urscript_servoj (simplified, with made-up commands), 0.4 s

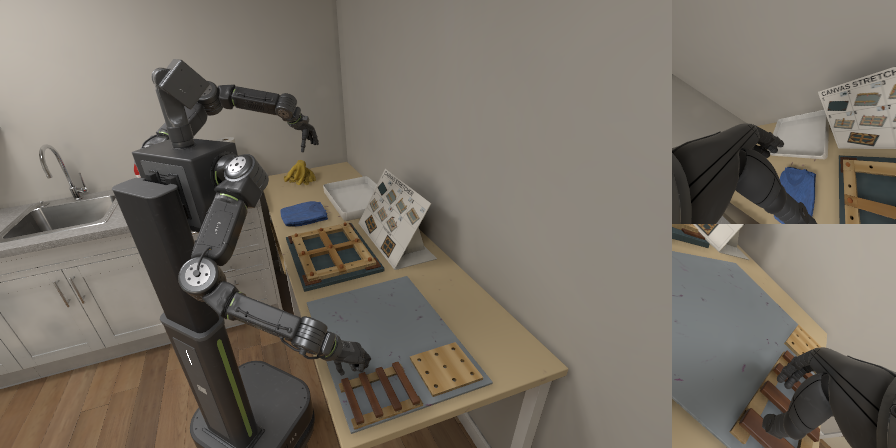R joints -59 4 68 88 88 -45 -52, -59 -583 898, 1 0 -100, 76 -65 0, 40, tips 13 13 104, 20 65 106, 5 66 105, -8 34 55, -18 33 50. L joints 122 1 -111 82 88 -69 82, 549 -91 1277, 0 0 -100, -100 0 0, 81, tips 13 10 103, 18 -89 104, 3 -90 105, -11 -90 102, -24 -88 86. Torso joints 885. Base. Camera -592 -925 1682, 73 48 -48, 50 -86 -8
right: servoj([-1.0274, 0.0700, 1.1828, 1.5444, 1.5408, -0.7860, -0.9108])
right: rq_move(128)
right: set_thumb([0.013, 0.013, 0.104])
right: set_index([0.020, 0.065, 0.106])
right: set_middle([0.005, 0.066, 0.105])
right: set_ring([-0.008, 0.034, 0.055])
right: set_little([-0.018, 0.033, 0.050])
left: servoj([2.1346, 0.0133, -1.9351, 1.4271, 1.5399, -1.1996, 1.4347])
left: rq_move(0)
left: set_thumb([0.013, 0.010, 0.103])
left: set_index([0.018, -0.089, 0.104])
left: set_middle([0.003, -0.090, 0.105])
left: set_ring([-0.011, -0.090, 0.102])
left: set_little([-0.024, -0.088, 0.086])
set_torso([0.885])
set_base([0.000, 0.000, 0.0000])

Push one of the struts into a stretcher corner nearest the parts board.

right: servoj([-0.9727, 0.1291, 1.2599, 1.2907, 1.6407, -0.8388, -1.1087])
right: rq_move(129)
right: set_little([-0.017, 0.033, 0.050])
left: servoj([2.1337, 0.0144, -1.9363, 1.4290, 1.5383, -1.1981, 1.4362])
set_torso([0.886])
set_base([0.000, 0.000, 0.0002])
